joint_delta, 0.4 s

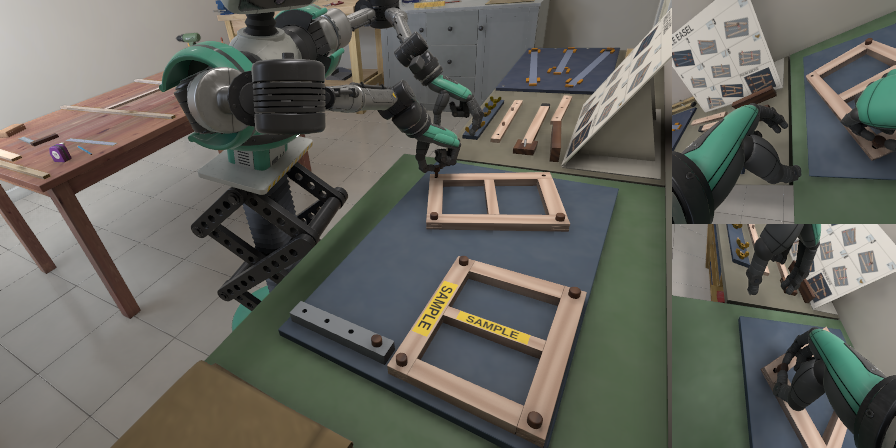R joints -64 147 66 121 57 -48 63, 442 29 49, 0 0 -100, 75 66 0, 4, tips 18 33 106, 18 59 108, 7 44 65, -10 42 58, -21 41 52. L joints 120 68 -114 137 52 -67 92, 460 164 92, 4 -18 -98, -98 -18 -1, 64, tips 15 -7 124, 24 -86 125, 7 -86 125, -10 -41 66, -21 -39 60. Torso joints 190. Base. Camera 604 -828 519, -38 73 -56, 92 37 -13

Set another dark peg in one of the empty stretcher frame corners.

R493502496498489503505496t499501499i501495497m500500500r500500500l500500500 L500500500500500500500499t501500500i500500500m500500500r500500500l500500499 B500500500
